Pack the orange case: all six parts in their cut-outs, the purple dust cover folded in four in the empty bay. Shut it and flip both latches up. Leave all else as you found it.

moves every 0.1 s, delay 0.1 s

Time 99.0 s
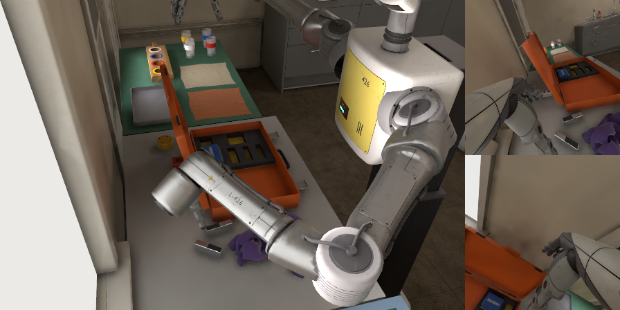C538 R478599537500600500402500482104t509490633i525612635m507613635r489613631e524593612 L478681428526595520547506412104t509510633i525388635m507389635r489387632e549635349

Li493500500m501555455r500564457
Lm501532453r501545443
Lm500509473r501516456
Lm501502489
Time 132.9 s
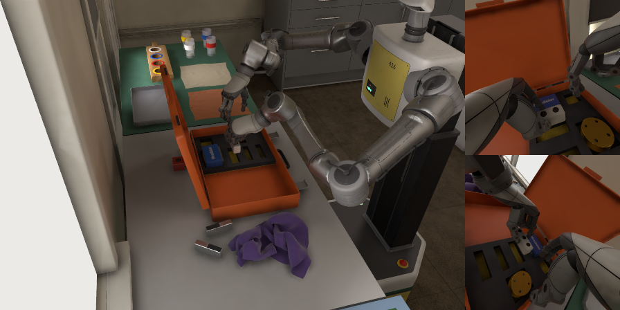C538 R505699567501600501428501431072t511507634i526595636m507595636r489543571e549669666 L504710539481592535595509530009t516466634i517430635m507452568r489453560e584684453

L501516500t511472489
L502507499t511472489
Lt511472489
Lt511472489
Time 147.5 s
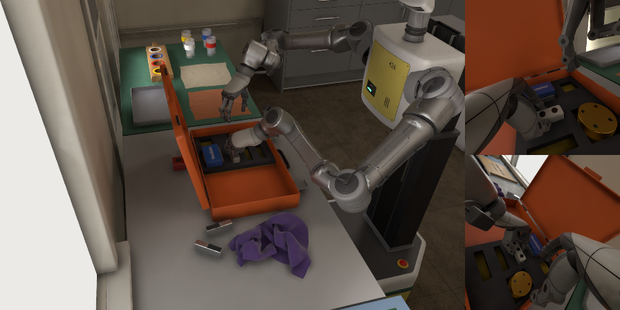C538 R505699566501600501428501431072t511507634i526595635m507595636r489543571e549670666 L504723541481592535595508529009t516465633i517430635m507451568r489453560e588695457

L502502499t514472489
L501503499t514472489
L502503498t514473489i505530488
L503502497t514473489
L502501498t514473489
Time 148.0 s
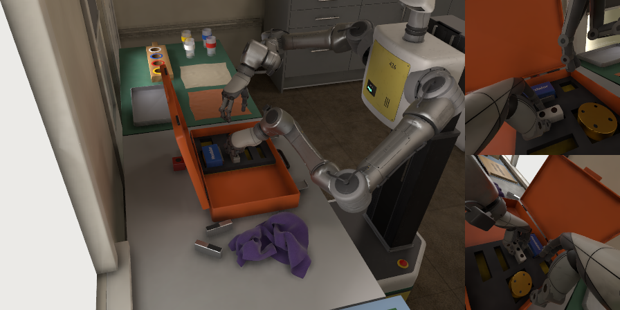C538 R506698566500600501428501431072t511507634i526595636m507595636r489543571e549670666 L504723541481592535596509528008t516465633i516430635m507451568r489453560e588695457

L501501499t514473489i506529488
L501502499t514473489
Lt513473489
Lt513473489
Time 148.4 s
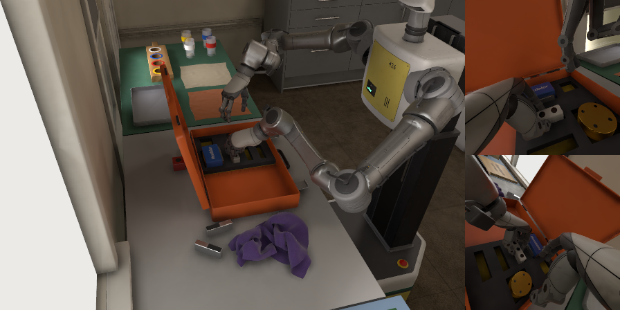C538 R506698566500600501428501431072t511507634i526595635m507595636r489543571e549670666 L504723541481592535596509528009t516465633i516430635m507451568r489453560e588695457

L502501498t514473490i505530488
L502500497t514473489
Lt513473490
L501501498t513473489
L501502499t513473489
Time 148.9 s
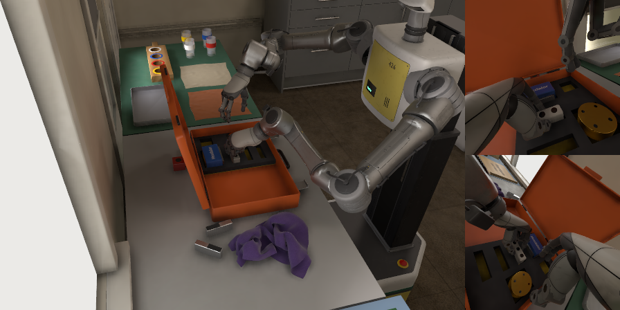C538 R505699566501600500428501431072t511507634i526595636m507595636r489543571e549670666 L504723541481592535596509528009t516465633i516430635m507451568r489453560e588695457

Lt513473489
L501503498t513473489
L502502497t513473490
L502501496t513473489i505530487
L502500495t513473490
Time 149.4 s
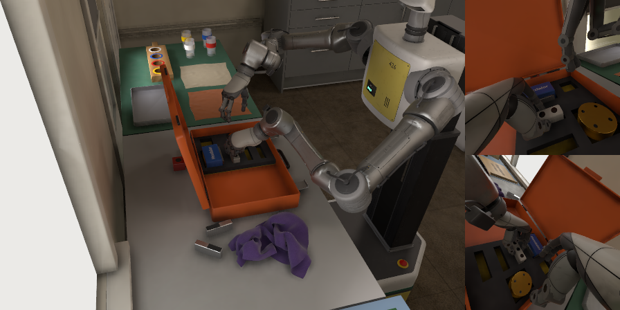C538 R506698566500600501428501431072t511507634i526595635m507595636r489543571e549670666 L504723541481592535596509528009t516465633i517430635m507451568r489453560e588695457

L503499493t513473490i505531487
L500499497t513473490i503532486
L499500499t513473489i504531487
L500501500t513472489i505529488
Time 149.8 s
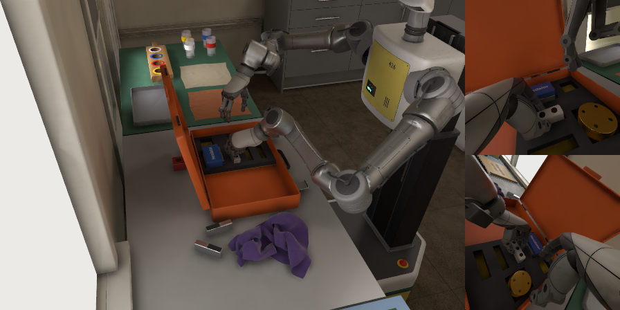C538 R505698567501600500428501431072t511507634i526595635m507595636r489543571e549670666 L504723540482592535596508528009t516466634i516430635m507451568r489453560e588695456

L501502500t513472489
Lt513472489i503531487
L500502499t514472489i495534483
L499501497t514472489
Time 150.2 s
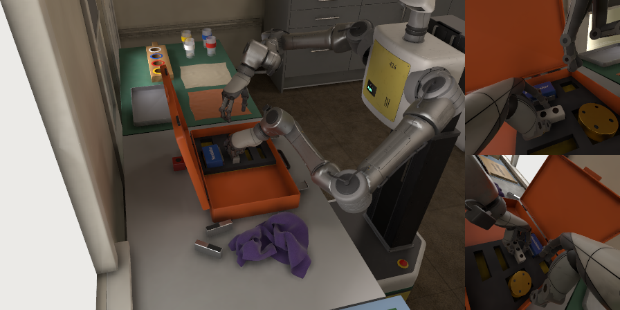C538 R506698566500600501428501431072t511507634i526595635m507595636r489543571e549670666 L504723540481592535595508529008t516466633i530432636m507451568r489453560e588695457

L500501496t514472489i502531486
L501500496t514471488i504529488
L500499496t514471488i505528489
L500499498t514471488
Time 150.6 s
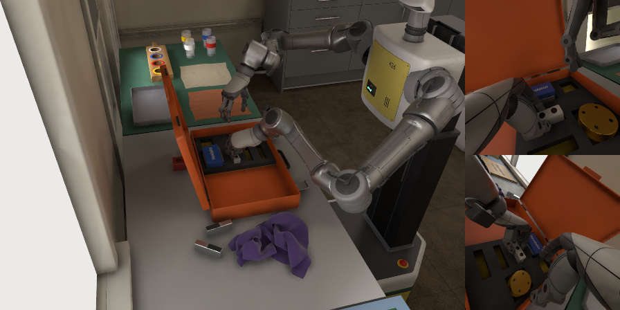C538 R505698567501600500428501431072t511507634i526595636m507595636r489543571e549670666 L504723540482592535596508528009t516467634i516431635m507451568r489453560e588695456

L500500500t514471489i501531486
L499501500t514471488i497532484
L500502500t514471488i498532485
Lt514471488i502530486
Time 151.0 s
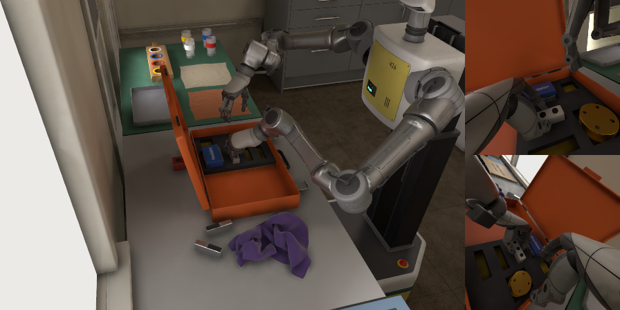C538 R506698566500600501428501431072t511507634i526595636m507595636r489543571e549670666 L504723539482592535595508529009t516467634i522431636m507451568r489453560e588695457

L502501498t514471488i503529487
L500500497t514471489i504529488
Lt514471488i504528488
L501501498t514470489i505527489
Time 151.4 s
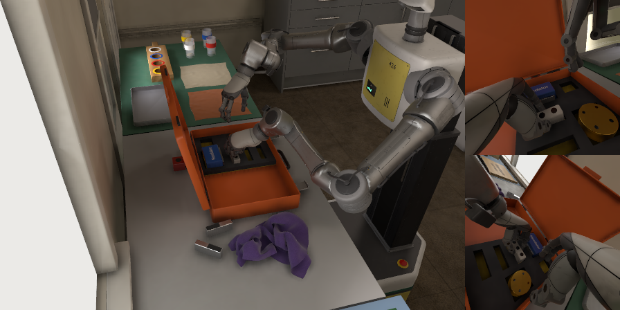C538 R505698566501600500428501431072t511507634i526595636m507595636r489543571e549670666 L504723540482592535596508528009t516467634i516431635m507451568r489453560e588695456

L501501499t514471488i503530487
L500502500t514471488i495533484
Lt514471489i501531486
L501503499t514471488i504528488
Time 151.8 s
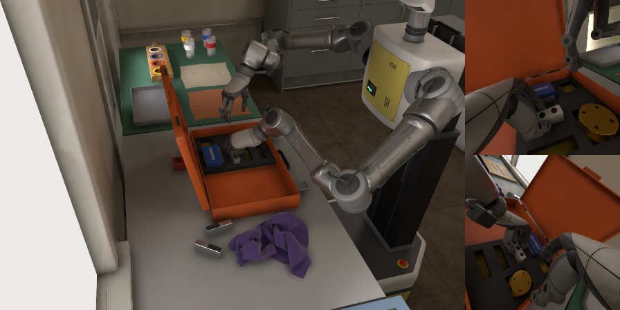C538 R506698566500600501428501431072t511507634i526595635m507595636r489543571e549670666 L504723540482592535596508528009t516467633i517431635m507451568r489453560e588695457

L500502498t514471488
L499501498t514471488
Lt514471488i501531486
L498499499t514471489
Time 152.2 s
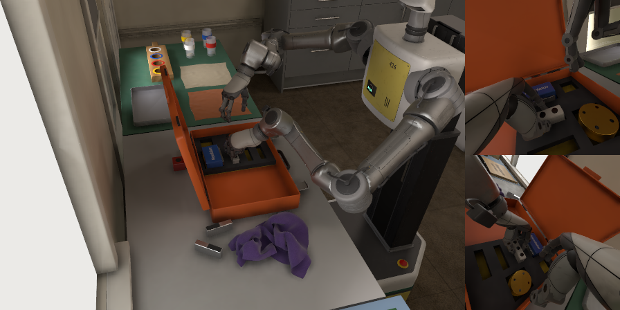C538 R506698566500600501428501431072t511507634i526595636m507595636r489543571e549670666 L504723539482592535596508528009t516466633i522431636m507451568r489453560e588695457

L499499500t514471488i501531486
L501500500t514470488i502530487
Lt515470488i503529487
L501501499t514470488i504528488
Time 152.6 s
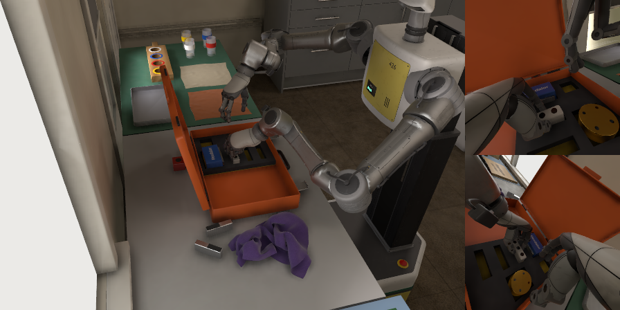C538 R506698566501600501428501431072t511507634i526595635m507595636r489543571e549670666 L503723539482592535596508528009t516467633i518431635m507451568r489453560e588695457

L501502499t514470488
L500502499t515470488
L499500500t514471488
L498500501t514470488
Lt514470488
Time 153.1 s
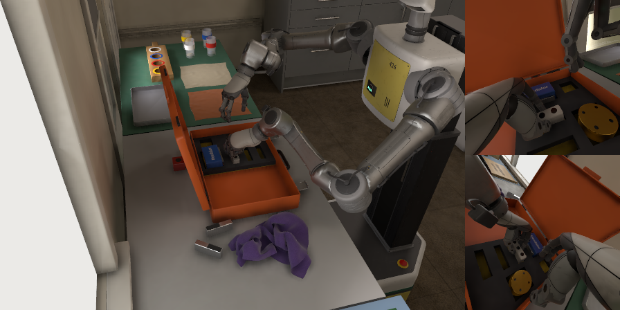C538 R506698566500600501428501431072t511507634i526595635m507595636r489543571e549670666 L503723539482592535596508528009t516467633i517431635m507451568r489453560e588695457

L500499501t514470488
Lt514470488
Lt514470488
Lt514470488
Lt514470488
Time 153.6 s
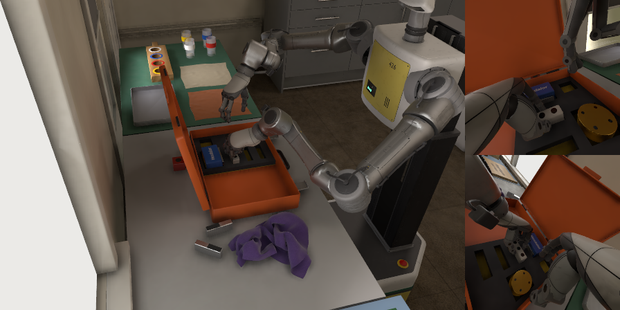C538 R506698566500600501428501431072t511507634i526595636m507595636r489543571e549670666 L503723540482592535596508528009t516467633i517431635m507451568r489453560e588695457

Lt514470488
Lt514470488
Lt512477492i503522492
Lt504492498i500508498
Lt500501500i500499500
hold
Lt500501500
Li500500499
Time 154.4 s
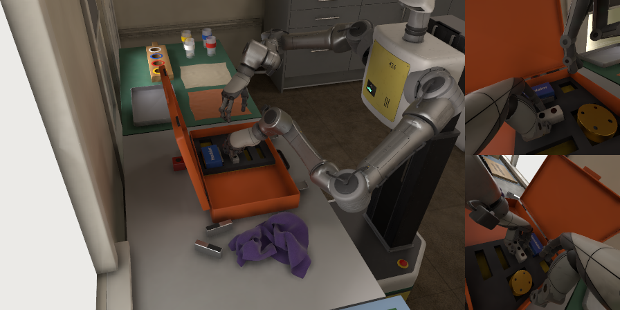C538 R506698566500600501428501431072t511507634i526595636m507595636r489543571e549670666 L503723540482592535596508528012t515469634i517429636m507451568r489453560e588695457

Lt499503500i500498500
Lt499507500i500494500m500501503r500501503
Lt498508500i499494500m500501506r500503506
Lt499508501i499497500m500500506r500503507
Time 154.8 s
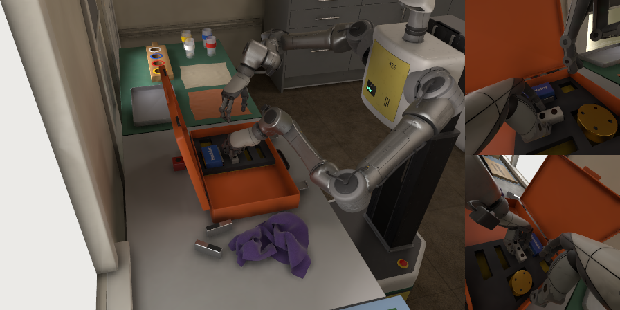C538 R506698566500600501428501431072t511507634i526595635m507595636r489543571e549670666 L503723540481592535596508528017t515471633i517425635m507452569r489454562e588695458

Lt499506501i499500500m500500507r500502507
Lt499505501m500500506r500501505
Lm500501504r500500504
Lm500501503
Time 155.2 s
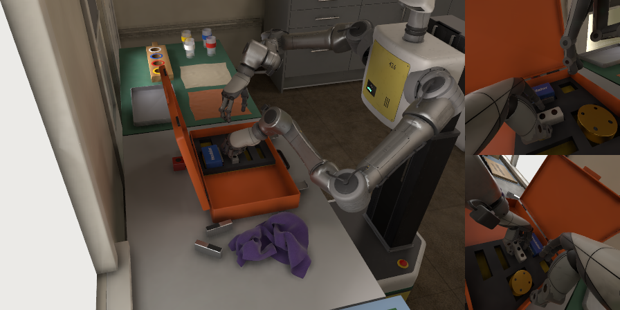C538 R506698566500600501428501431072t511507634i526595636m507595636r489543571e549670666 L503723540481592535595508528021t514475634i516423635m507452578r489457570e588695458

hold
Rt500499500i499501500m500502500 L502499499
R499500497500497500500t499495500i499505500m500505500 L502494499
R497501494500494500500t499492500i500508500m500508500 L501486499
R494502489500490500500t498490500i500510500m500510500 L501472496t500498500
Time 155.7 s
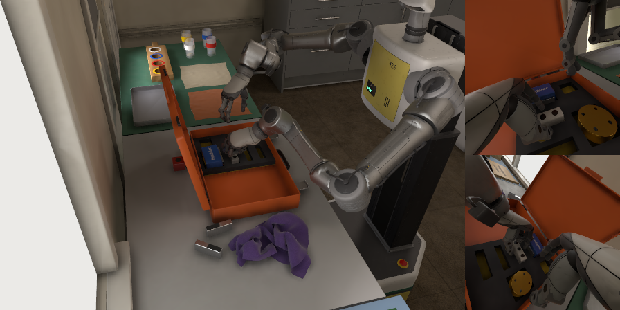C538 R505699566501600500429501430075t511506634i525596636m507597636r489543571e549670666 L503722540481592535595508529023t514478634i516423635m507453580r489456571e588695457

R491503485499485499500t498489500i500511500m500511500 L501464490500499500500t500497500i500501500
R489504483499482499500t498490499i500509499m500510499 L500469472499494499500t501492499i501506499m500500499r500500499e498481485
R488505482499481499500t499494499 L499482455499488498500t500498500i500501500m500500501r500501500e505485480
R487505481500481499500 L499492446499486497500i500499500r500501500e512491477
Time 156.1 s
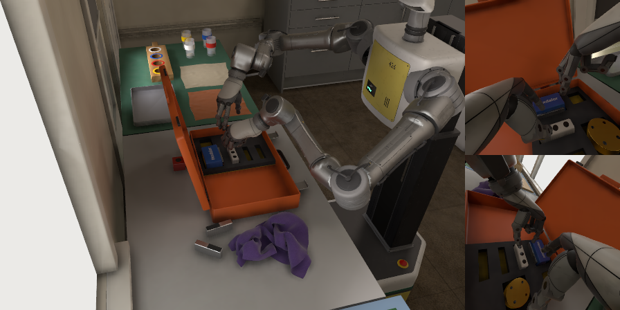C538 R501701560502600500447501415104t509491633i526611635m507611635r489543571e546669662 L503709532480592533594508534018t515474634i517426635m507453579r489456571e586688454

R487505481500482499500 L499497444499486497500r500500501e514494478
R488504481499481500500 L499499444499486498500e515494478
R488504482499481500500 L498499444499486498500e515494480
R488504482499481499500 L498499444499486498500e514494482
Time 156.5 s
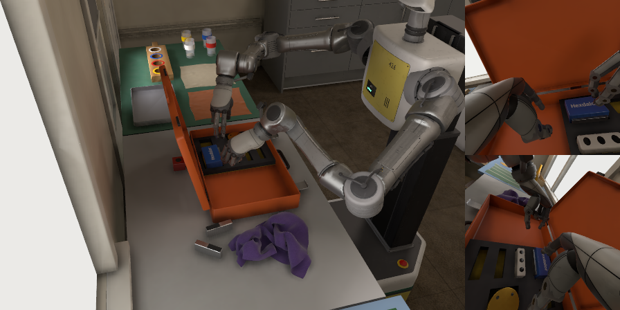C538 R495703551504600501473502404104t509490633i525607636m507613635r489543571e541667652 L502708508477593528585505553020t514475634i517424635m507453581r489457572e592685444

R487505482499481499500 L499499444499486497500e514493482
R487505482499481499500 L499500444499486497500e513493484
R488505482500482499500 L498498444499486498500e512493486
R488504482500483500500 L499499445498486498500e510493488
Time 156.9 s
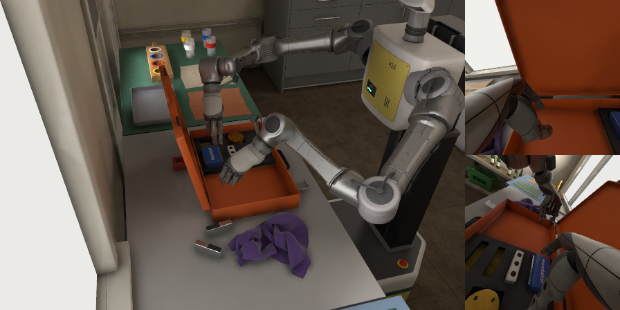C538 R489706544506600501501501400104t509490633i525607636m507613635r489543571e537666639 L500709484475594523573502569020t514475634i517424635m507453581r489457572e599682436

R489504484499484500500 L499499445498486498500e509492489
R492502489499487500500 L498499445499486498500e507492491
R496501493500492500500 L498498445499486498500e506492492
R499500497 L499498446498486498500e504493494
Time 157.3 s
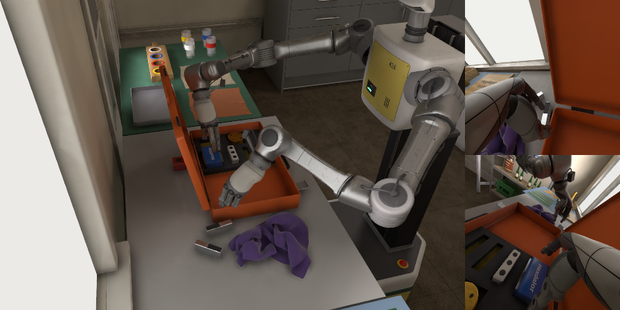C538 R485708538507600501521500402104t509490633i525607636m507613635r489543571e534664624 L499709463474595517559501581020t514475634i517424635m507453581r489457572e604679430

R500499500500499500500 L499498446498486498500e502492495
L498500450499487498500
L498502456499487498500
L499506471
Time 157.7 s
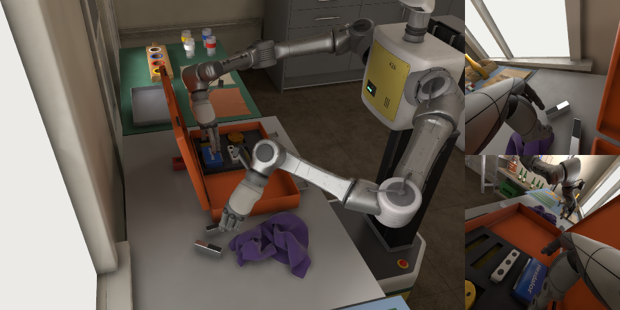C538 R484708537507600502524500403104t509490633i525607636m507613635r489543571e534663621 L498709437475596511540500592020t514475634i517424635m507453581r489457572e606676427

L500507485499497500500
L501505495
hold
L501499502499500500500
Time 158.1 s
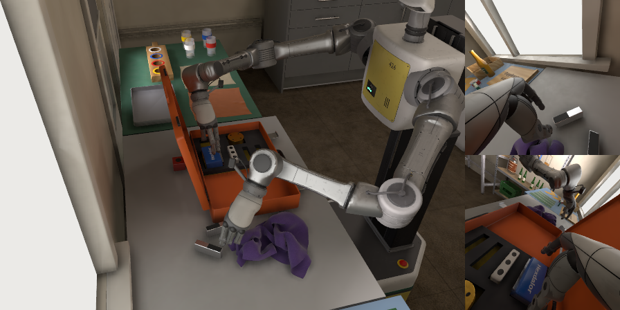C538 R484708537507600502524500403104t509490633i525607636m507613635r489543571e534663621 L498712430475597509535500594020t514475634i517423635m507453581r489457572e606676427

hold
hold
hold
R502499502 L501498502
R502499503 L500498503
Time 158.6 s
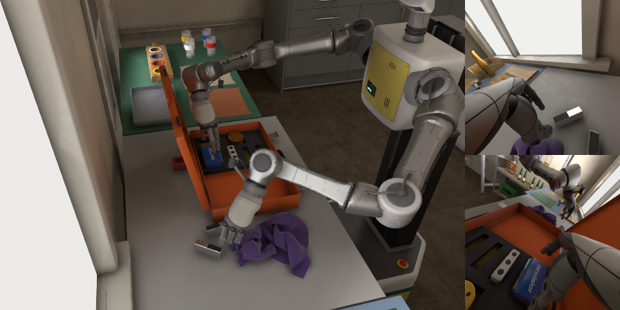C538 R484708537507600502524500403104t509490633i525607636m507613635r489543571e534663621 L498712430476597508535501594020t514475634i517423635m507453581r489457572e606676427

hold
L501499502
hold
hold
R501504499
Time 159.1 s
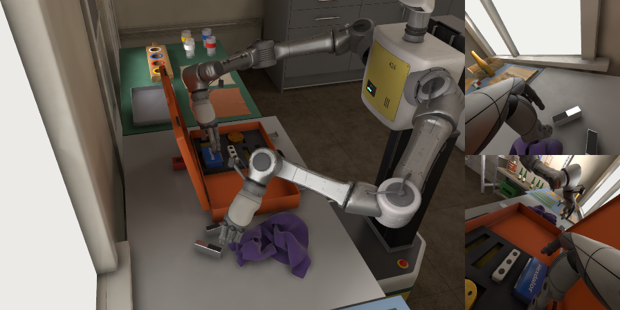C538 R484708537507600502524500403104t509490633i525607636m507613635r489543571e534663622 L498712431475597508535501594020t514475634i517423635m507453581r489457572e606676427

R502509497
R502516495
R502520495
R502521497
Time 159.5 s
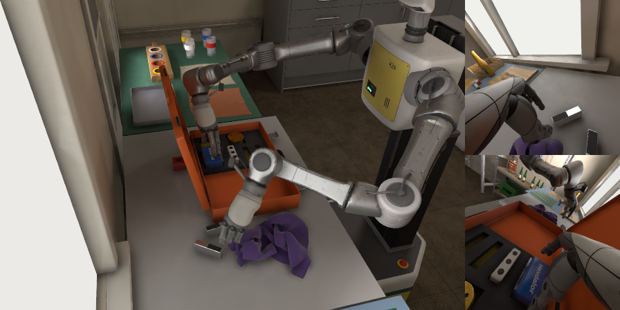C538 R485712536507600502524500403104t509490633i525607636m507613635r489543571e534665620 L498712431476597508535501594020t514475634i517423635m507453581r489457572e606676427

R502518499
R501515500
R501511501
R501506501i500505498
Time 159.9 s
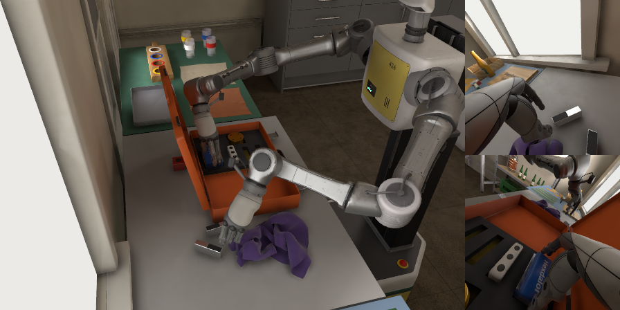C538 R485720534507600502524500403104t509490633i525608636m507613635r489543571e535669618 L498712431476597508535501594020t514475634i517423635m507453581r489457572e606676427

Ri500506498
hold
Ri501506498
Rt500504501i500501499m499497500
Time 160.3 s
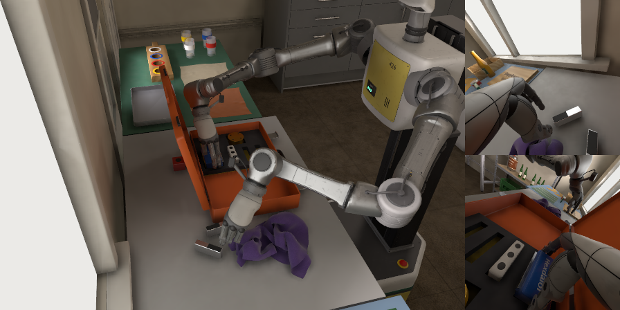C538 R485722534507600502524500403104t509489633i525611635m507613635r489543571e535670618 L498712431475597508535501594020t514475634i517423635m507453581r489457572e606676427

Ri500496500m499494500
hold
Ri500502500m500494501
Rm500494500
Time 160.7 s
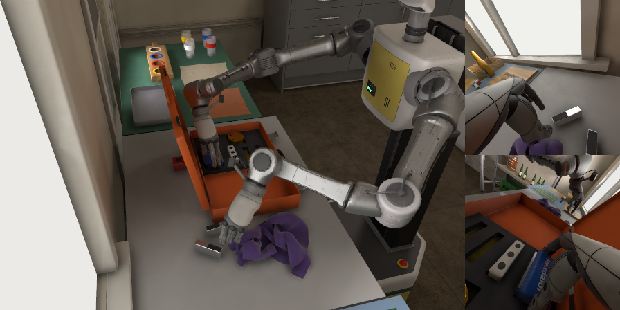C538 R485722534507600502524500403102t509490633i525609636m506608635r489543571e535670618 L498712431476597508535501594020t514475634i517423635m507453581r489457572e606676427

hold
Rt500510502i500499500m500497500
Rt501528504i500489503m500488500r500501497
Rt502546502i499481504m500480499r500500497
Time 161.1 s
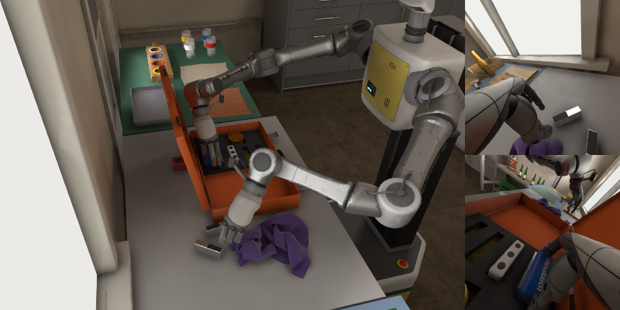C538 R485722534507600502524500403101t509491633i525610636m506605635r489543571e535670618 L498712431476597508535501594020t514475634i517423635m507453581r489457572e606676427

Rt502551499i499478503m500476498r500500497
Rt502550499r500500497
Rt502550499r500500497
Rt502550499r500500497
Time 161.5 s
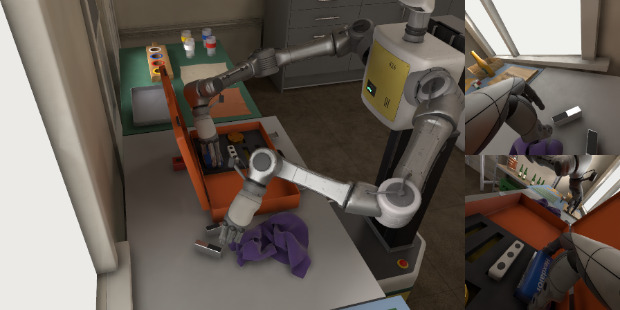C538 R485722534507600501524500403097t509493634i526608636m507604635r489544567e535670618 L498712431476597508535501594020t514475634i517423635m507453581r489457572e606676427

Rt502550499r500500497
Rt502550499r500501497
Rt502550499r500501497
R501499501500500503500t502550499r500501497
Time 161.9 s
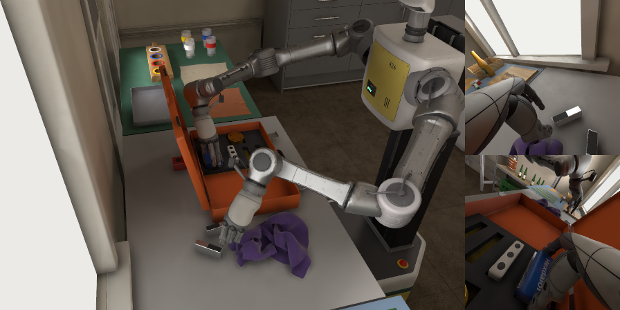C538 R485722534507600501524500403097t509493634i526608636m507604635r489544563e535670618 L498712431476597508535501594020t514475634i517423635m507453581r489457572e606676427

R500499501500500505500t502550499r500501498
R499500501499499505500t502550499
R499500501499499504500t502550499r500502499
R499502501500500503500t502550499
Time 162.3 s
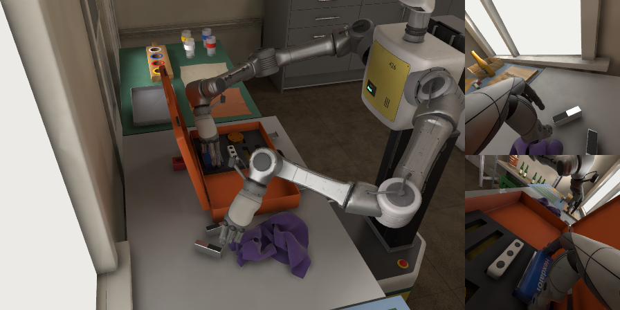C538 R484722534502600500524500403097t509493634i526608636m508604635r489545561e536671619 L498711431475597508535501594020t514475634i517423635m507453581r489457572e606676427

R500503501t502550499
R500503501t502550499
Rt502550499
Rt502550499
Rt502550499
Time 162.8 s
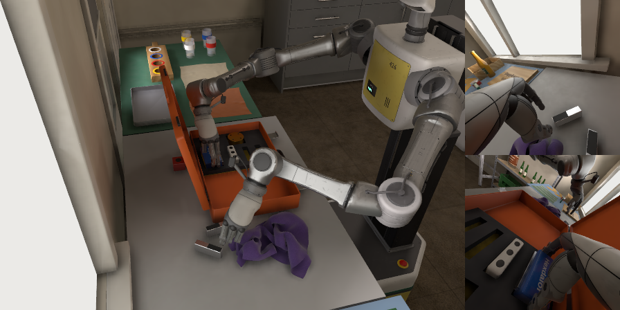C538 R484722534501600499525499403097t509493634i526608636m508603636r489547560e536672620 L498711431475597508535501594020t514475634i517423635m507453581r489457572e606676427

Rt503550499
R500501501t503550499
R501499501t503550499
R500497501t503550499
R500495501t503550499
R499496501t503550499
R499498500t503550499
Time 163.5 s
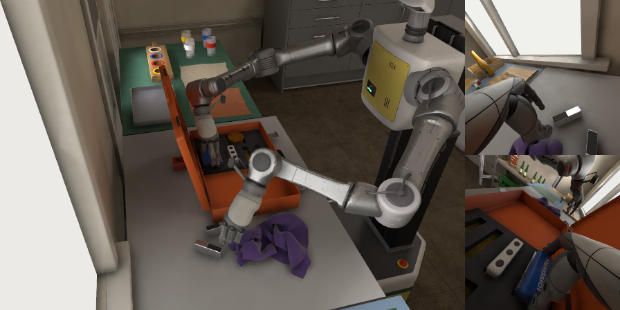C538 R484722534501600500525500403097t509493634i526608636m508604636r489547560e536671620 L498712431476597508535501594020t514475634i517423635m507453581r489457572e606676427

R499499500t503550499
R500500500t503550499
R500501501t503550499
R500501501t503550499
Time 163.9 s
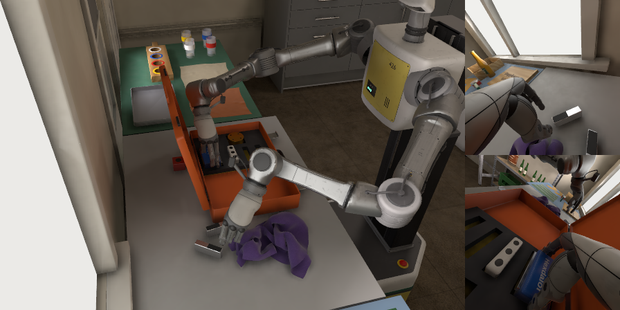C538 R483722534500600501524500403097t509493634i526607636m507604636r489547560e536671619 L498711431475597508535501594020t514475634i517423635m507453581r489457572e606676427

R499501501t503550499
Rt503550499
Rt503550499
Rt503550499
R501500501500500500500t503550499
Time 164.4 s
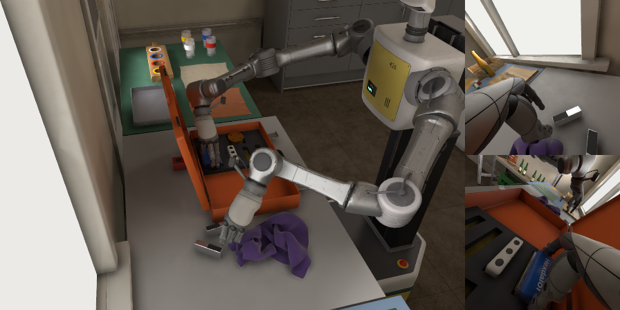C538 R483723534500600500524500403097t509493634i526607636m507604636r489547560e536672620 L498711431475597508535501594020t514475634i517423635m507453581r489457572e606676427

Rt503550499
Rt504550499
Rt504550499
R501499501500500500500t504550499
Rt504550499
Rt504550499
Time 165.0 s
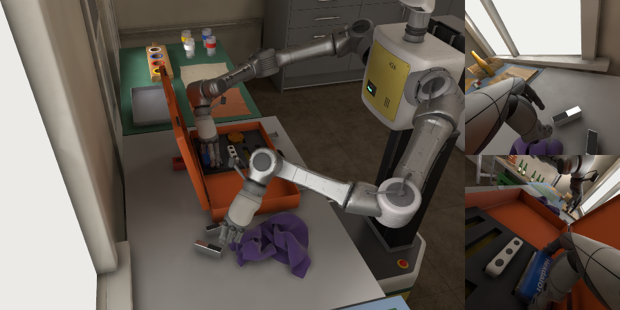C538 R483723534500600499523499403097t509493634i526607636m507604636r489547560e536672620 L498712431475597508535501594020t514475634i517423635m507453581r489457572e606676427

Rt504550499
Rt504550499
Rt504550499
Rt504550499
Rt504550499
Rt504550499m498477498
Rt502528503i499489503m499487500
Rt500502500i500499500m500499500
R501499501t500499500i500501500m501500500
Rm500501500
Rt500501501m500501500
Rt500501500m500501500
